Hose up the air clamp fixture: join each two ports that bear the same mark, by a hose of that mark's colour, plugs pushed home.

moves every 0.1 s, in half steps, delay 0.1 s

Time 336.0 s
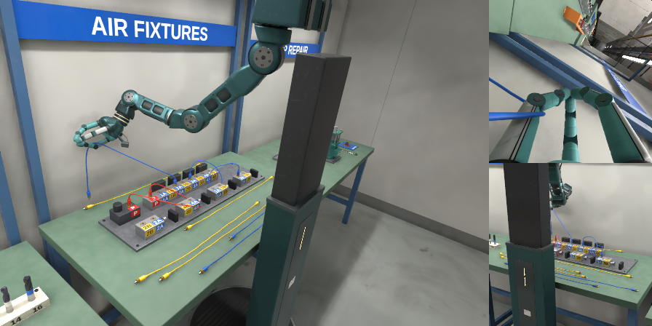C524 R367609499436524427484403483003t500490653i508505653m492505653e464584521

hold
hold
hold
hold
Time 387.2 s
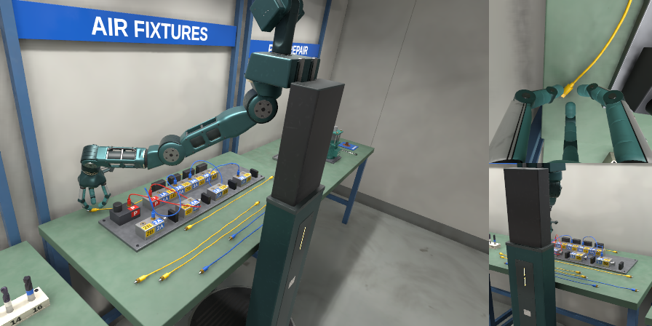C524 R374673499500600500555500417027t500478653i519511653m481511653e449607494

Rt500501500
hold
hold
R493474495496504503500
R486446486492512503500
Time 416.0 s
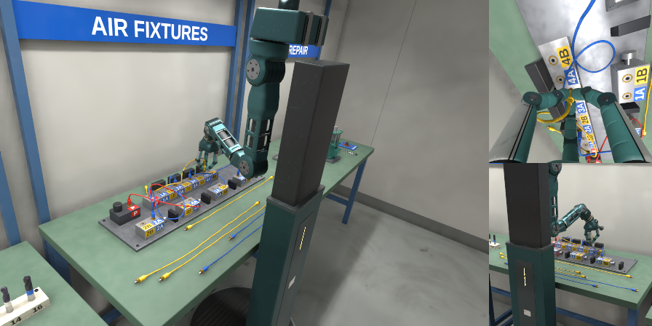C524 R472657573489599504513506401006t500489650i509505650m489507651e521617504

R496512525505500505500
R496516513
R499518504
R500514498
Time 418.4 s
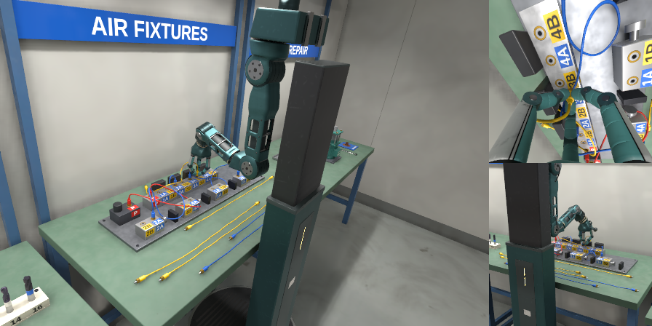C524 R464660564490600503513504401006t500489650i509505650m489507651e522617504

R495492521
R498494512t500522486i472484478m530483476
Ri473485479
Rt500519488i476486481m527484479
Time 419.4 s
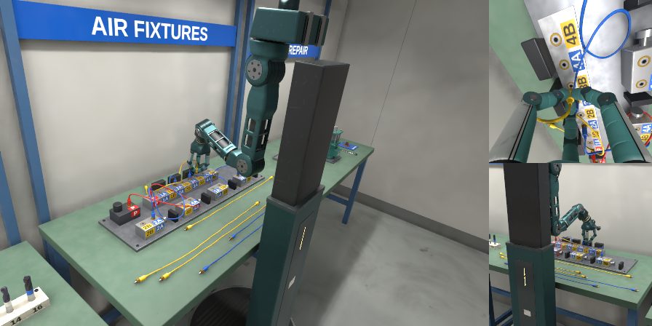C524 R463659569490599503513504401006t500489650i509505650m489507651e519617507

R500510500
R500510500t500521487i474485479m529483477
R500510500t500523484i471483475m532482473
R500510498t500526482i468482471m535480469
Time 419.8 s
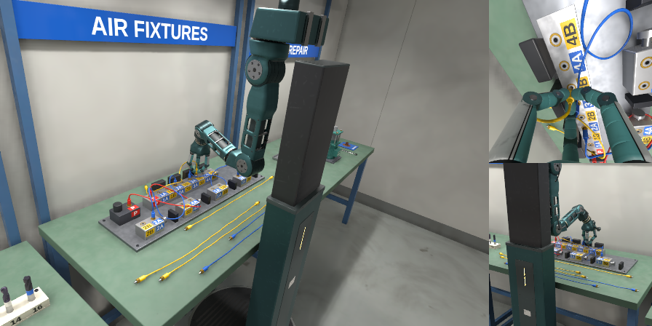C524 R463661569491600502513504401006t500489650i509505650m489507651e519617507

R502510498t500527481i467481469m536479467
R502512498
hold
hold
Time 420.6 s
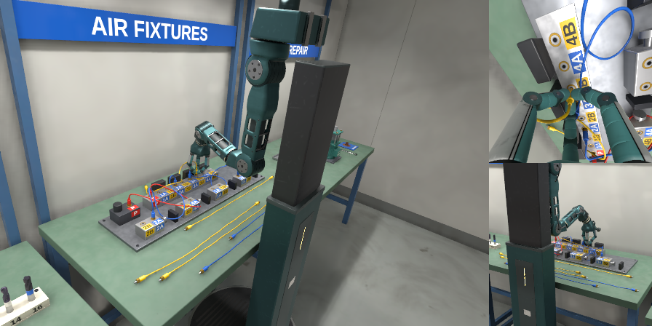C524 R463662569490600502513504401005t500490650i509505650m489507651e519617507

R500510498
hold
hold
R502510498498504502500
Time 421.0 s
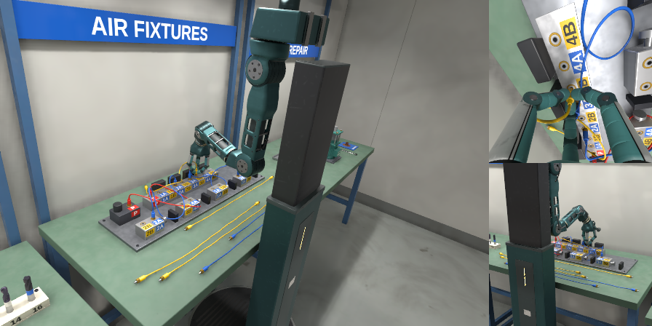C524 R463662569490600503513504401005t500490650i509505650m489507651e519617507

R502508500497506505500
R502508500497508507500
R500506500497510507500
R500506500497510507500
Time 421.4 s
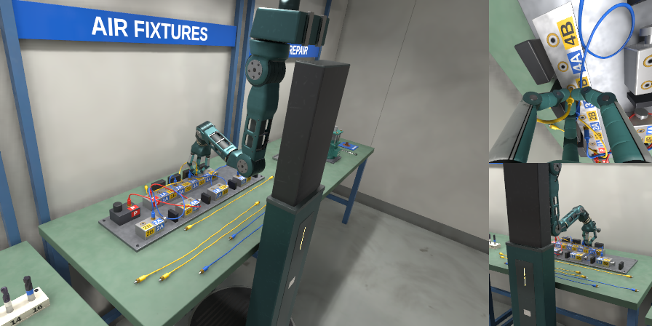C524 R463662569487599501509503400005t500490650i509505650m489507651e519617506

R498506500497508507500
R498508500499506504500
hold
R498508498
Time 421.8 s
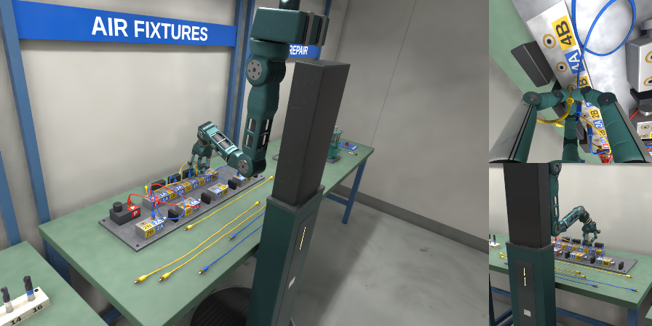C524 R463662569483599501503501400005t500490650i509505649m489507651e520617506

hold
hold
R498514498
R498518498
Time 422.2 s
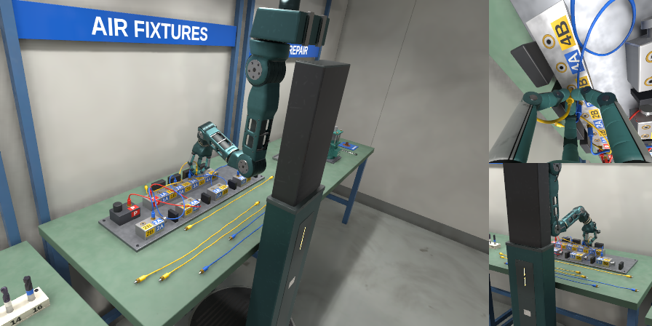C524 R463662569483599501503502400005t500490650i509505649m489507651e520617506

R498522498
R498526498
R498530498
R498532498
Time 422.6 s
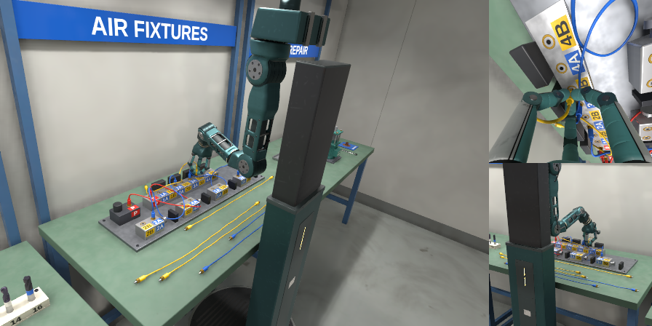C524 R463663569482598502503502400005t500490650i508505649m489507651e520617506

R498532498
R498526498
hold
hold
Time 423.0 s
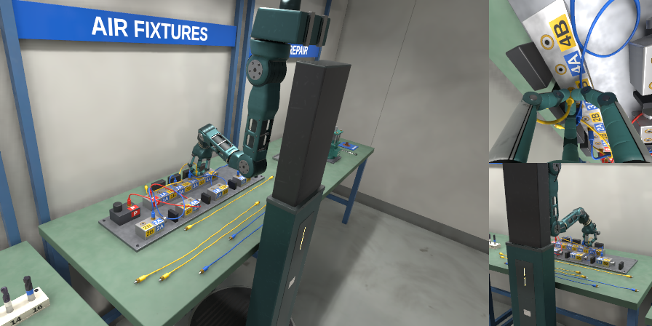C524 R463664569482598502503502400005t500490650i509505649m489507651e520617506

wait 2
R498518498
R498508498
R498504498
R498500498
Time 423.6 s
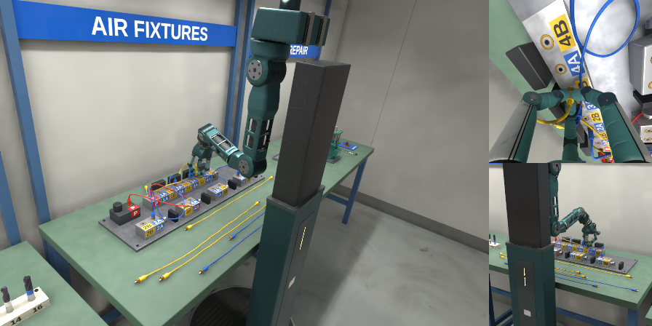C524 R463664569483598501503502400005t500490650i508505649m489507651e520617506

R498498498
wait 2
R500500498t500524484i470483475m533481472
R502500500t500512493i483490489m520488486
Rt500497500i501500500m502499498
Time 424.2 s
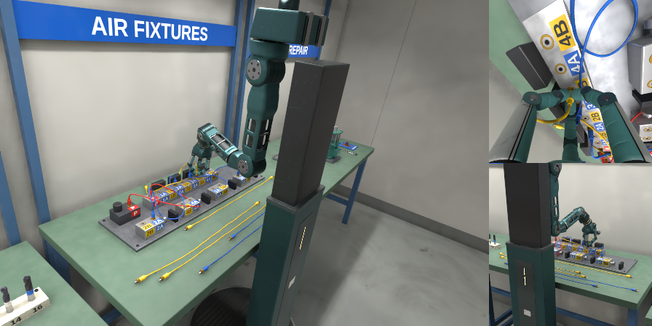C524 R463664569483599501503501400005t500490650i509505649m489507651e520617506

R502496500t500492502i507504503m496502501
R504480499t500488502i511506503m492504501
R504456499t500489502i511507503m492504501
R511428494t500495501i506503501m493504500
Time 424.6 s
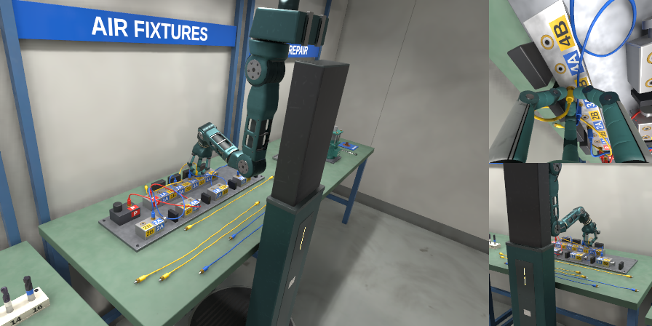C524 R463662569483599501503501400017t500483652i514508652m485508652e520617506

R519408489498502502500t500500501i501501500m497502500
R512400486496514511500t500502500m501500500
R494406489489528520500
R471434496482544531500m502499500
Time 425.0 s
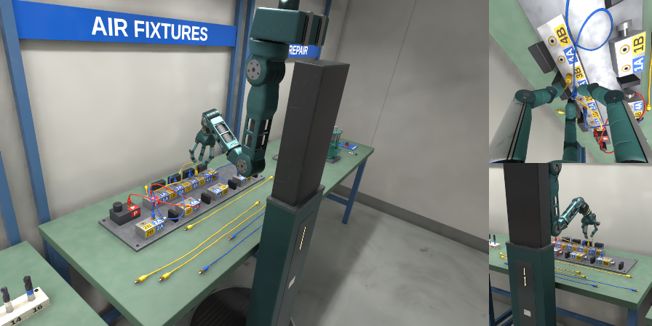C524 R466645567480598501499500400029t500478653i519511653m480512652e519617507

R454466501480554539500
R444488502476560544500
R439496501476562546500
R439498501476562546500
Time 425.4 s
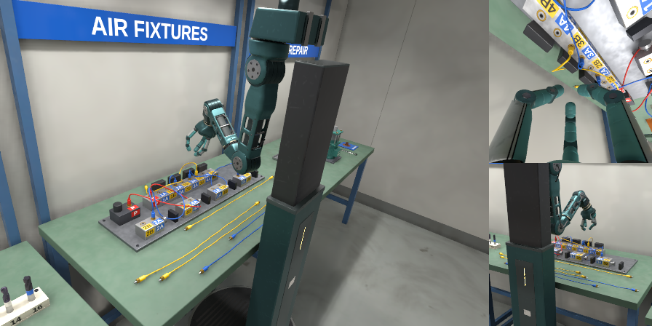C524 R457635566455589499466482408027t500479653i519511653m481511652e515617511

R439500499476564546500
R439502501476564544500
R439502499476562544500
R439502497476562546500
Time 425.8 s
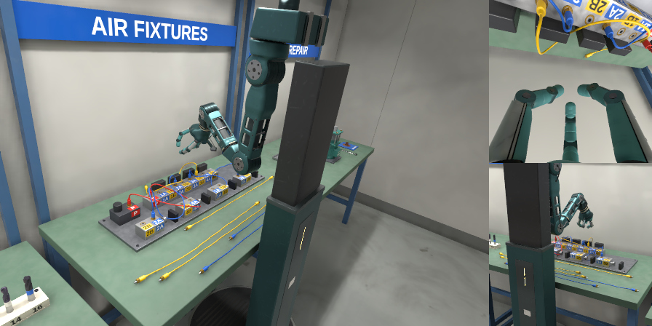C524 R444634567431571512440452436027t500479653i519511653m481511652e516617510

R443502494476564546500
R447500494476562546500
R448498491474562546500
R450498491474562544500
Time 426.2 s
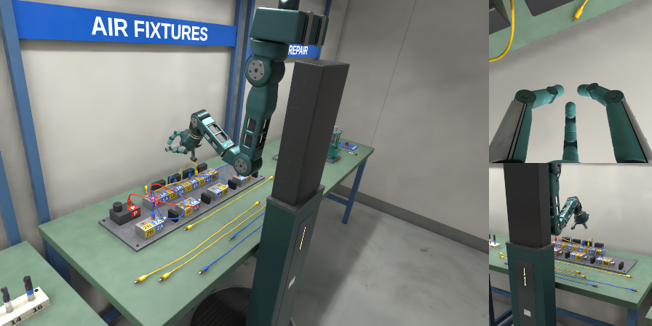C524 R431634566421551535440424474027t500479653i519511653m481511652e517617508

R452498491474562544500
R454500489472562546500
R457502484472562546500
R461502481472562545500
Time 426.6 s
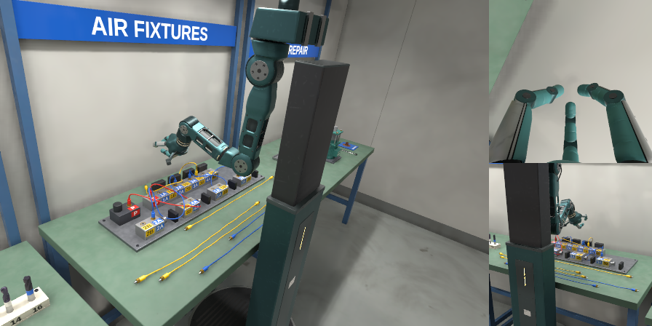C524 R421634564429535561465407513027t500479653i519511653m481511652e514617508

R465500481472562545500
R467502481472562543500
R469504480470562543500
R470508478470562543500
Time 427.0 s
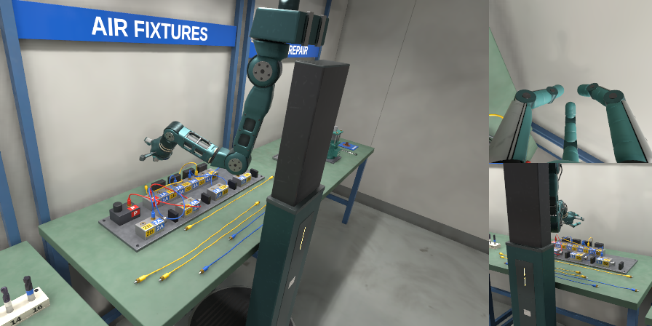C524 R414634561451531582506408538027t500479653i519511653m481511652e506616508

R474512475470562543500
R476520473470562543500
R478530473470562541500
R481548468470562541500
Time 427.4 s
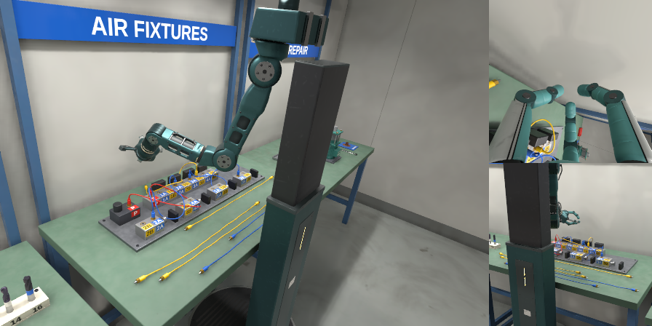C524 R409637556480539590551426543027t500479653i519511653m481511652e494613507

R485568468471560539500
R493592469477552534500
R500606472482540527500
R507602479486524516500
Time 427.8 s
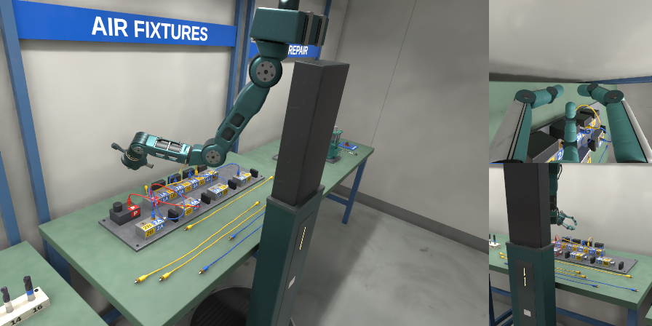C524 R406650549505554584583451526027t500479653i519511653m481511652e484609505

R508586487491514509500
R505560493
R502538498
R500520500
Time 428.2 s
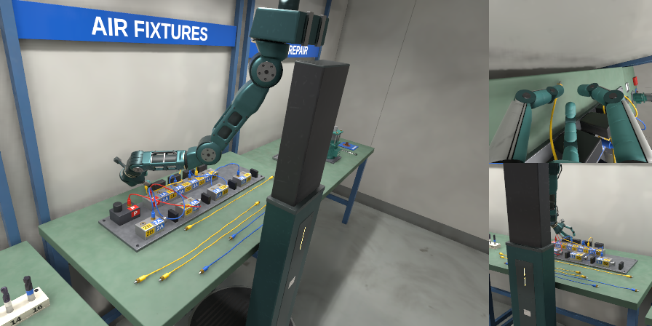C524 R408668546511560580589459518027t500479653i519511653m481511652e480607505

R500510500
hold
hold
hold
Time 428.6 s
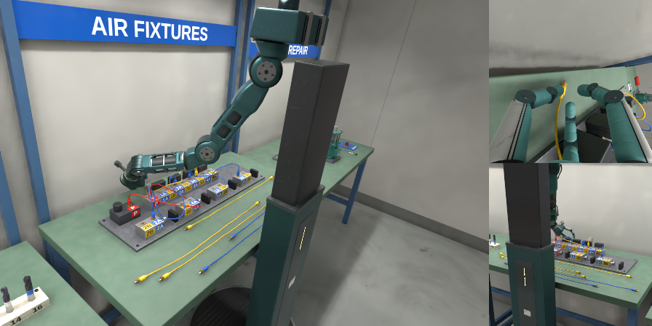C524 R408671546511560579590459518027t500479653i519511653m481511652e479607505

R503514518498496500500t500498500i502501500m498501500
R507528533498494500500
R507532531t500498500
R503528518
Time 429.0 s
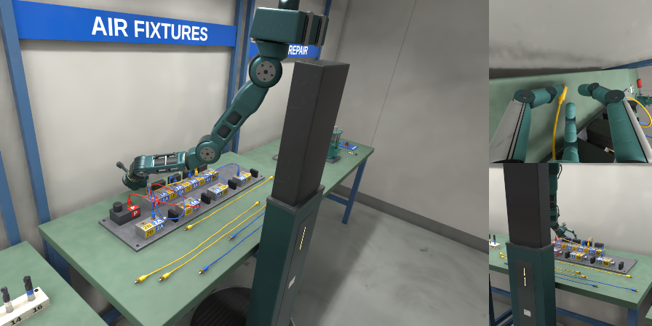C524 R408675550509560579589460521030t500477653i520512653m480512652e480607506

R499518508
R501510504t500503500i497498500m502499500
R502506500t500504500i492495500m507496500
R502508500i493496500m509495500
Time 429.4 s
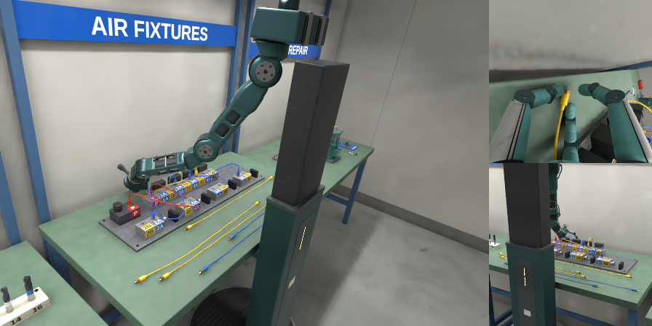C524 R408678552508560579589460521027t500479652i520511653m481511652e478606507

R502508500500500500500t500504500m504498500
R502506498t500503501i496498500m504498500
Rt500499500i497498498m503499498
Rt500502498i493496496m507496496
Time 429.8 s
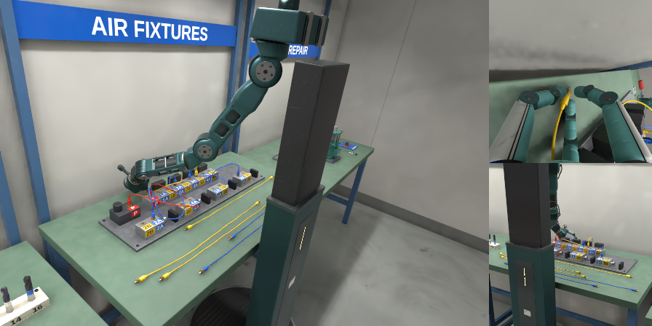C524 R408678552508560580589460521015t500484652i513508653m486508653e478606507

Rt500505497i491495494m511494494
Rt500506497i492495495
R502504500
hold
